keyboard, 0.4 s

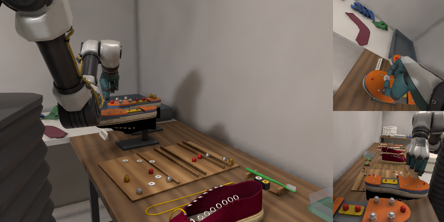R -241 217 1077, -1 100 1, -31 -1 95, 8, tips 17 28 107, 19 57 108, 6 45 65, -10 42 57, -22 41 52. Base. Camera 418, 0 24 97, 100 1 0

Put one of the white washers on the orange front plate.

> a6 f18 w16 k1 x8
